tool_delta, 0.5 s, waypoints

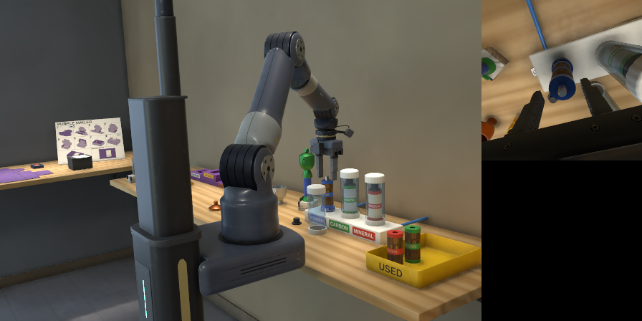R 269 342 1674, -1 100 0, 53 1 -85, 56. Base. Camera 503, -1 16 99, 100 5 0

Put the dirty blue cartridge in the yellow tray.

R501501532500501500480 B500500500
